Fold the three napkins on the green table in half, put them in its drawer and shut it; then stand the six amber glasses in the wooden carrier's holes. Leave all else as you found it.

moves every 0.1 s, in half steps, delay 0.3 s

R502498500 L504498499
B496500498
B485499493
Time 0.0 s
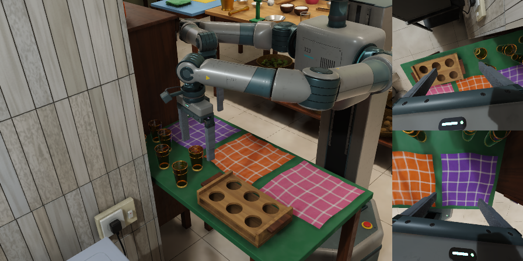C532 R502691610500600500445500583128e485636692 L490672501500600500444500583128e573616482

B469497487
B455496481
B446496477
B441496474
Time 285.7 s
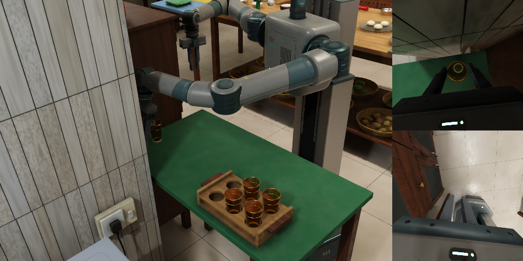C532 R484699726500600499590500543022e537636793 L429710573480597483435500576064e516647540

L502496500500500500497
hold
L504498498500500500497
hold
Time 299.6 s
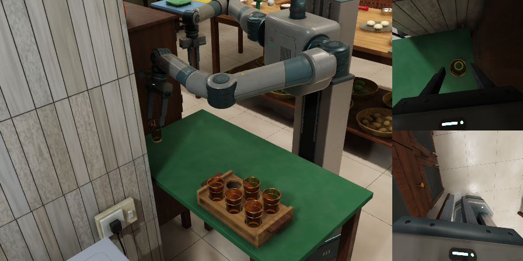C532 R484699726500600500590500543022e536636793 L443706600481597483435501576077e513648548

hold
hold
hold
hold
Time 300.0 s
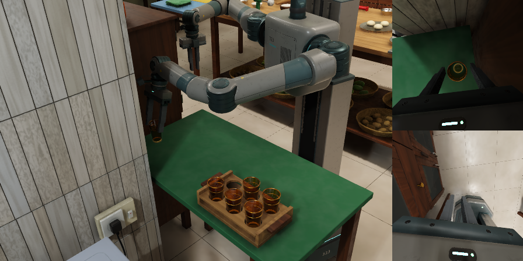C532 R484699726500600499590500543022e536636793 L442711599480597483435500576077e513651548

hold
hold
L504496498
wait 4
L502498500500500500497
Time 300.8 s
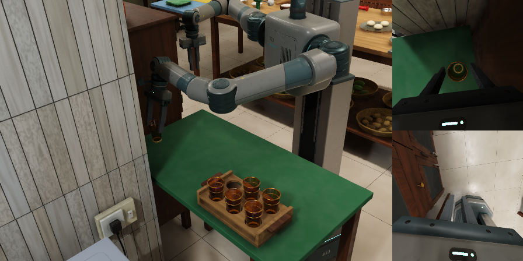C532 R484699726500600499590500543022e536636793 L442710599480597483435500576077e513651548

hold
L502498500500500500497
hold
L502498500500500500497
hold
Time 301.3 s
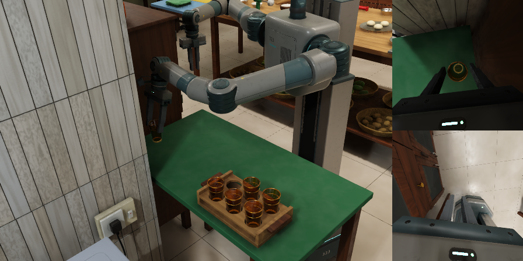C532 R484699726500600499590500543022e536636793 L442710599480597483435500576071e513651548

L502498500500500500497
hold
L502498498500500500497
hold
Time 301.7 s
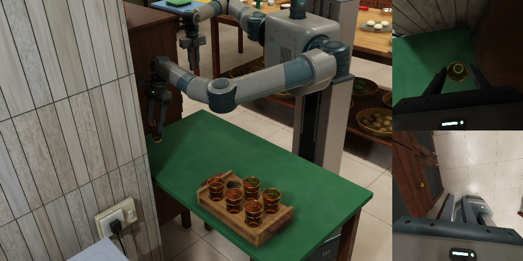C532 R484699726500600499590500543022e536636793 L442710599480597483435500576065e513651548

L502498500500500500497
hold
L504496499500500500497
hold
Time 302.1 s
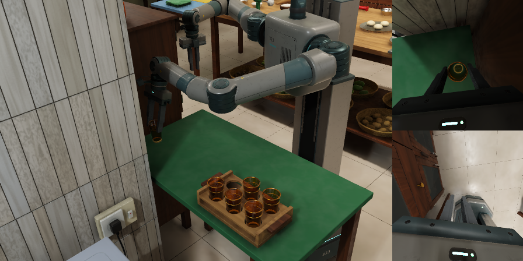C532 R484699726500600499590500543022e536636793 L441710599481597483435500576059e513651548

L504498498500500502497
hold
L502498500500500500497
hold
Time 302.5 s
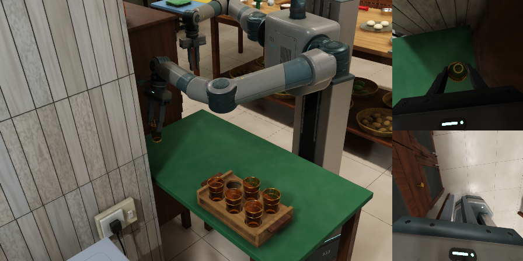C532 R484699726500600499590500543022e536636793 L442710599480597483435500576055e513651548

L502498500500500500500
hold
hold
hold
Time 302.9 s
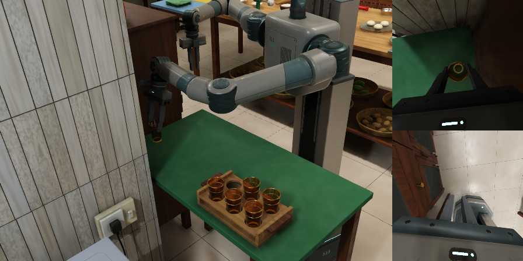C532 R484699726500600499590500543022e536636793 L442710599480597483435500576055e513651548

L502482500
L502466500
L502440500502500500500
L504424498
L511410491502504500500e499448490
L518404482500508500500e505444477
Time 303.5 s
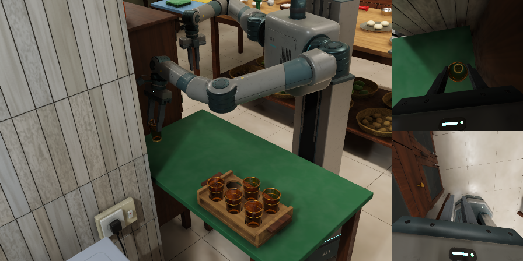C532 R484699726500600499590500543022e536636793 L441707599480597483435500576055e513649548

L530406466500512500500e513444456
L540416453500514500500
L550438437500516500500
L559460428500518500500e541474410
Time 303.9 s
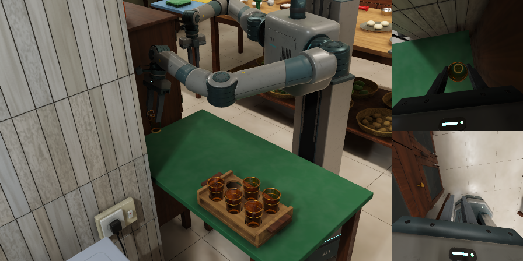C532 R484699726500600499590500543022e536635793 L443693597480597484438500578055e513640545

Re498496498 L565478421500520500500e552472399
L568488419500522500500e558478398
L570496419500522500500e562488401
Re498498498 L570498419500520498500
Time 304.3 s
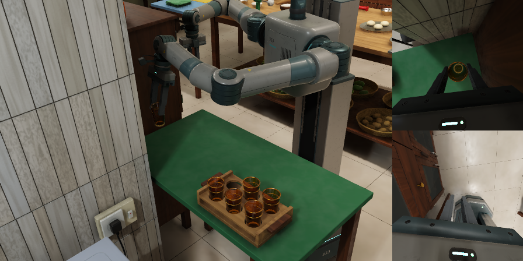C532 R484699726500600499590500543022e536635793 L450685588478597486444499583055e519635531

L570498417500520498500
L570496417500518498500
L572496416500518500500
L572496418500518500500
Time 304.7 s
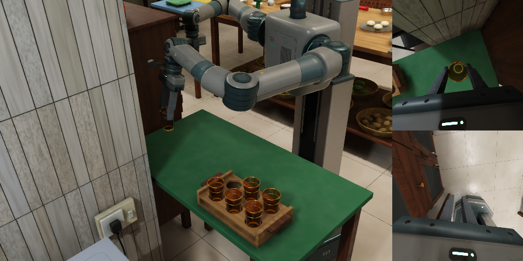C532 R484699726500600499590500543022e537635793 L461685575476597489454499589055e530634515

L570498417500518500500
L570498417500518498500
L570498417500518498500
L570498417500516498500
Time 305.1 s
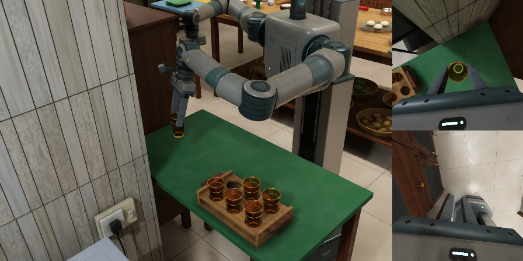C532 R484699726500600499590500543022e537635793 L473684561475596491465499594055e542636502

L570498417500516500500e595502438
L570496419500516500500
L570496419500518500500
L570496419500518500500
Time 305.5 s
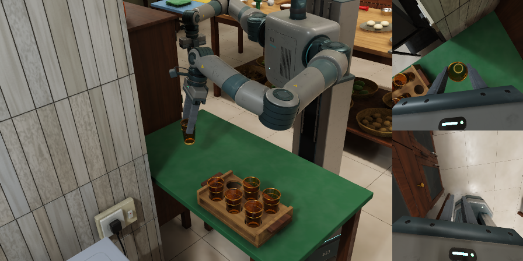C532 R484699726500600499590500543022e537635793 L482684549475597494473499596055e556637490

L570498417500518500500
L572500416500520500500
L572500416500520500500
L570498417500520498500
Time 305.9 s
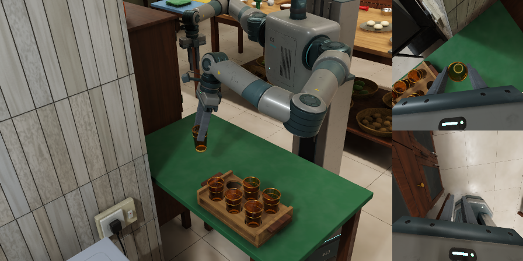C532 R484699726500600499590500543022e537635793 L492684536474596496482499598055e573638482

L570498417498522498500
L569502421500522498500
L563522425500518500500
L556542434500514500500
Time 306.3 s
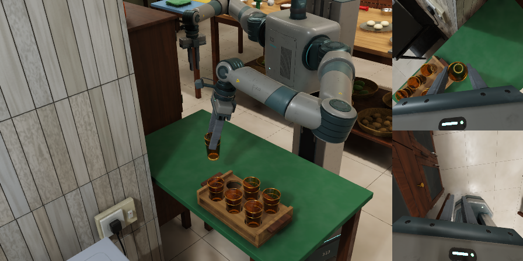C532 R484699726500600499590500543022e537635793 L503684523474597499493499600055e590639476

L546558448
L535562461498506500500
L525554475
L518540482
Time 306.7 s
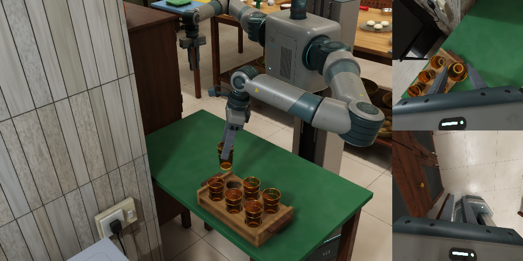C532 R484699726500600499590500543022e537635793 L512688512474597502503499600055e606641474

L511524491500502500500
hold
hold
hold
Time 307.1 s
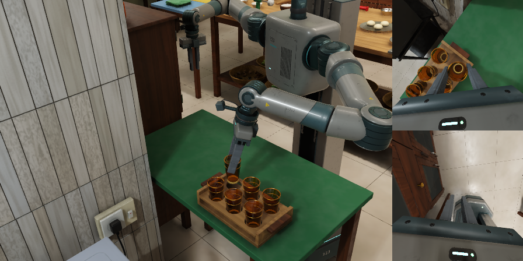C532 R484699726500600499590500543022e537635793 L516697507474597502505500600055e611644474

L502498500
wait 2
L502500500
L500504500
L500508502
L500510502
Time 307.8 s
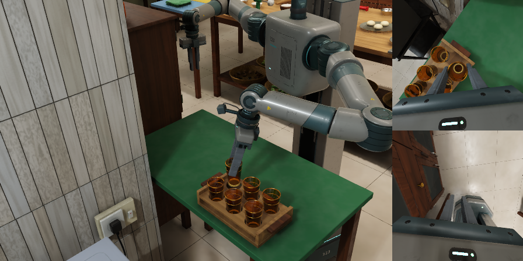C532 R484699726500600500590500543022e536635793 L516698507474597502506500600055e612644474

L500512502
L502512502
L502512502
L502512502
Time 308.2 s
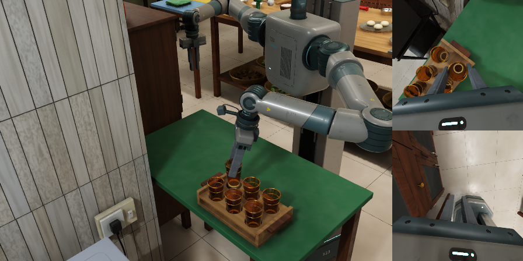C532 R484699726500600500590500543022e536635793 L516699507474597502506500600055e611645474

L502514500
L502514500
L502514500
L502512500
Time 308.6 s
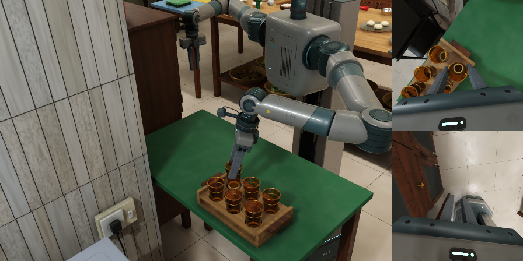C532 R484699726500600500590500543022e537635793 L516701507474597502506500600055e612646474

L502512500
L502512500
L502512502
L502512502
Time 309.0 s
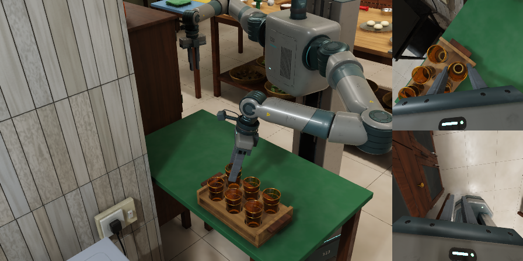C532 R484699726500600500590500543022e537635793 L516704507474597502506500600055e612647474

L502512502
L502510500
L502508500
L502506500
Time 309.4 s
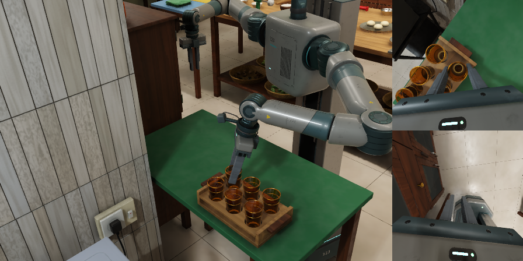C532 R484699726500600500590500543022e537635793 L516706507474597502506500600055e612648474

L502498500
hold
hold
hold
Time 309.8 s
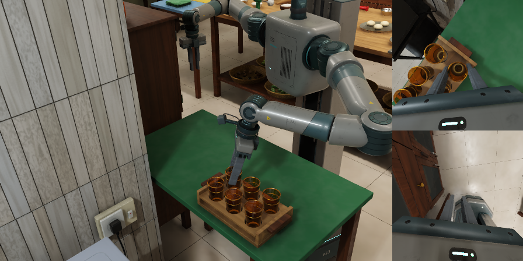C532 R484699726500600499590500543022e536635793 L516707507474597502506500600055e612648474

hold
hold
L502498500500500500512
hold
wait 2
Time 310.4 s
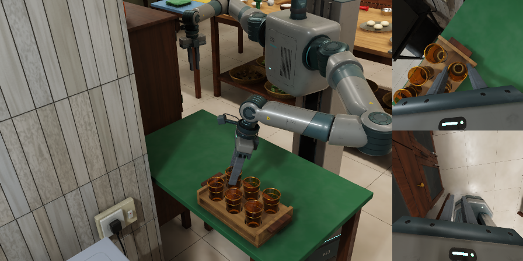C532 R484699726500600500590500543022e536635793 L516707507474597502506500600055e612648474

R502498500500500500508
hold
R502498500500500500508
L500496500
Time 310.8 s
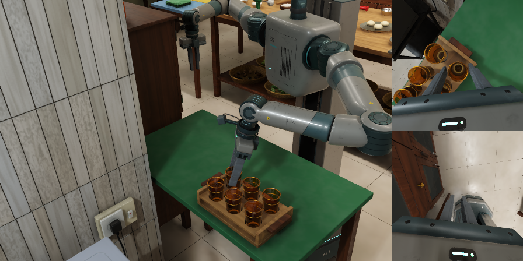C532 R484699726500600500590500543030e536635793 L516707507474597502506500600067e612648474

R502498500500500500508 L502492500
L502480500
R502498502500500500509 L502466500
L504448501
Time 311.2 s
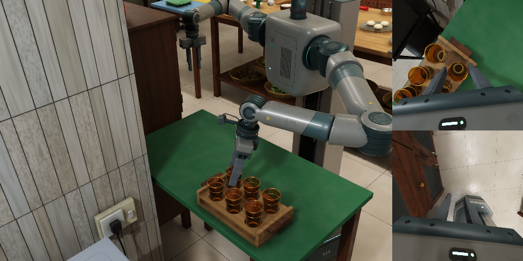C532 R484699726500600500590500543046e536635793 L516707507474597502506500600067e612648474

R502498502500500500508 L504434501500500500504
L503434508
R502500500500500500508 L502444516500500500510
L502450528
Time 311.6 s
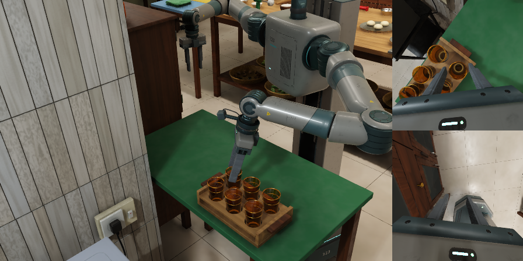C532 R484699726500600500590500543063e536635793 L516700507474597502506500600071e612646474

R500500500500500500508 L499448540500500500511
R502498500 L497446555
R502498500500500502508 L496448567500498498508
L496454577501492496500
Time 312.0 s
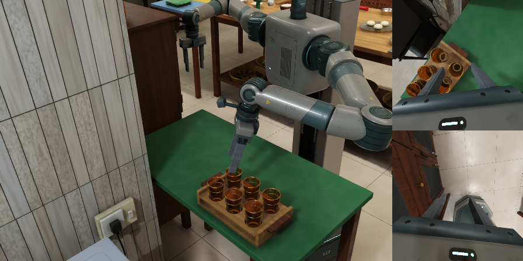C532 R484699726500600500590500543079e536635793 L516690511474597502506500600092e609643474

R502498500500500500508 L494460581501488494507
L493466586501484492500e411474513
R502498500500500500509 L491472588501484492507
L491476590501484492500
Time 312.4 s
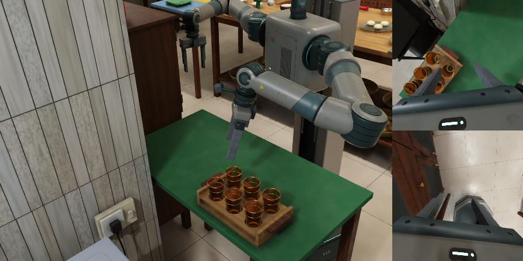C532 R484699726500600500590500543095e536635793 L515683523476597501501499600107e599640474

R502498502500500500508 L491480590501484492507
L491482590501484492500
R502498500500500500508 L489484590501484492505
L490488584499486492500
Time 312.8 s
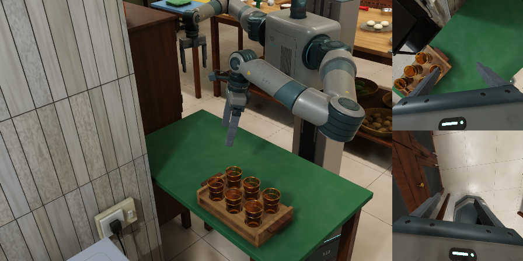C532 R484699726500600500590500543112e536634793 L514680536480598499493499600121e585636478

R502498500500500500508 L489492576499488494500
R502498500 L494496561499490496500
L496498545501492496500
L500498528
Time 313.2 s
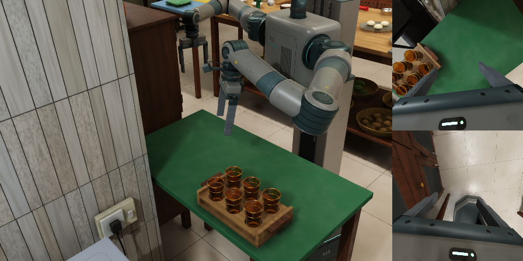C532 R484699726500600500590500543128e536634793 L512678549484599497485500599126e569633483

hold
hold
hold
hold
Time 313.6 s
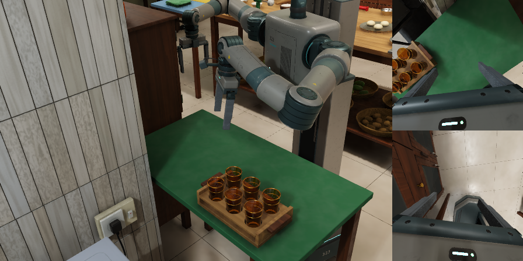C532 R484699726500600500590500543128e536634793 L511678555486599497482500598126e563632487

hold
hold
hold
hold
